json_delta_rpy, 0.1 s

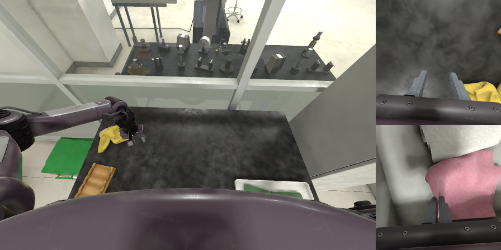R -137 -317 696, 0 -14 -99, -3 -99 14, 3. L 467 274 908, -1 0 -100, -18 98 0, 46. Base. Head 0 58. Camera 122 0 1621, 53 0 -85, 0 -100 0

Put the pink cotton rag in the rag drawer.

{"right": {"position": {"x": 0.1, "y": 7.6, "z": -0.3}, "rotation": {"roll": 1.7, "pitch": 0.2, "yaw": -0.1}, "grip": 0.04}}
